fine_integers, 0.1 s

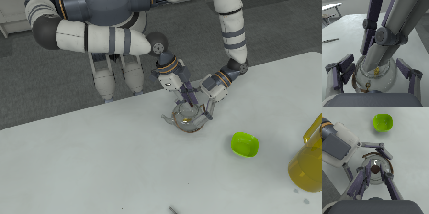R 469 159 105, 34 37 -87, 74 -67 0, 24. L 470 154 56, 22 -84 -49, -97 -21 -9, 105. Camera 919 -94 744, -58 20 -79, 32 95 0
46892,15945,10508,-25984,-11593,-6994,2351,47022,15421,5630,17503,-14999,11145,10522

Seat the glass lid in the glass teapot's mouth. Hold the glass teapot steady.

46885,15939,10381,-25995,-11598,-6985,4368,47026,15421,5622,17515,-14987,11144,10297
